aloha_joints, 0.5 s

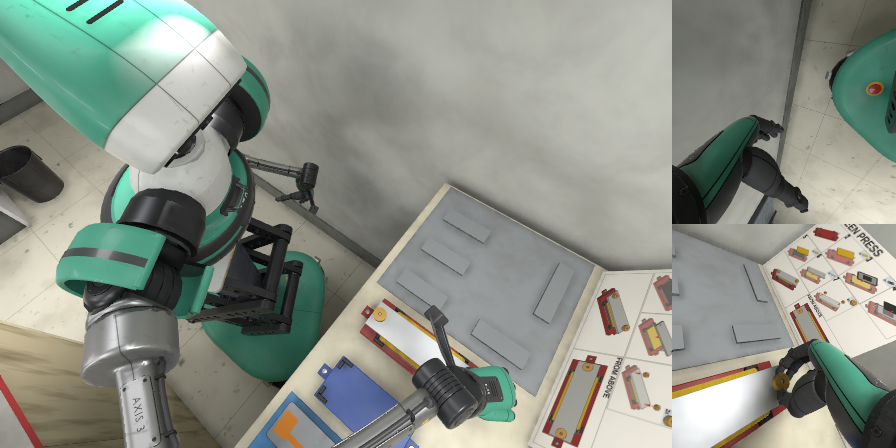R joints 117 60 -115 98 77 -46 34, 600 -264 911, 0 0 -100, 98 19 0, 17, tips 7 32 122, 24 64 124, 5 63 124, -9 41 58, -21 41 52. L joints -34 9 5 121 -7 -98 24, 96 308 605, -80 -2 -60, -51 -51 69, 96, tips 15 12 123, 21 -106 124, 4 -106 125, -13 -107 122, -28 -104 102. Torso joints 213. Base. Camera 385 -340 1574, -10 50 -86, 99 13 -4
[-0.596, 0.162, 0.081, 2.107, -0.117, -1.706, 0.422, 1.00, 0.015, 0.012, 0.123, 0.021, -0.106, 0.124, 0.004, -0.106, 0.125, -0.013, -0.107, 0.122, -0.028, -0.104, 0.102, 2.037, 1.053, -2.015, 1.716, 1.344, -0.806, 0.598, 0.17, 0.007, 0.032, 0.122, 0.024, 0.064, 0.124, 0.005, 0.063, 0.124, -0.009, 0.041, 0.058, -0.021, 0.041, 0.052, 0.213, 0.000, 0.000, 0.000]

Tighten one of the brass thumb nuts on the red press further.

[-0.598, 0.162, 0.082, 2.115, -0.116, -1.710, 0.421, 1.00, 0.015, 0.012, 0.123, 0.021, -0.106, 0.124, 0.004, -0.106, 0.125, -0.013, -0.107, 0.122, -0.028, -0.104, 0.102, 1.999, 0.885, -1.964, 1.744, 1.036, -1.286, 1.544, 0.02, 0.018, 0.048, 0.118, 0.022, 0.054, 0.122, 0.005, 0.056, 0.121, -0.010, 0.043, 0.056, -0.021, 0.041, 0.052, 0.211, 0.000, 0.000, 0.000]
